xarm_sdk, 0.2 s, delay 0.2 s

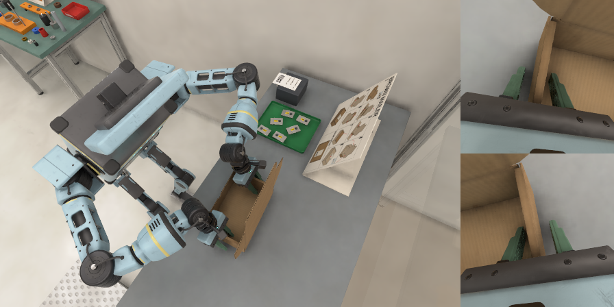R 606 -99 844, 48 5 -88, 11 -99 0, 42. L 586 143 844, 48 5 -88, 10 -100 0, 42. Base. Camera 814 -254 1864, -34 39 -86, 82 56 -7
right.set_servo_cartesian([605.5, -99.2, 843.9, 179.8, -28.5, 6.5])
right.set_gripper_position(328)
left.set_servo_cartesian([585.9, 143.0, 843.8, -179.8, -28.5, 5.4])
left.set_gripper_position(328)
base.move(0.0, 0.0, 0.0)

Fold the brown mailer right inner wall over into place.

right.set_servo_cartesian([606.6, -99.1, 849.0, 179.6, -29.2, 6.6])
right.set_gripper_position(189)
left.set_servo_cartesian([586.9, 144.0, 848.8, -179.3, -28.6, 5.1])
left.set_gripper_position(189)
